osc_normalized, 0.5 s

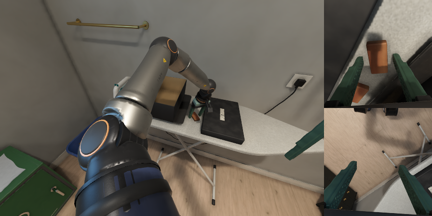R 346 36 1193, 0 0 -100, 0 100 0, 80. L 479 477 896, 3 19 -98, -99 16 0, 56. Camera 76 77 1402, 32 69 -64, 91 -42 0

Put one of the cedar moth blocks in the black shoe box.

[0.000, 0.000, 0.000, 0.000, 0.000, 0.000, -1.00, 0.000, 0.001, -0.003, 0.000, 0.000, 0.000, 0.25]
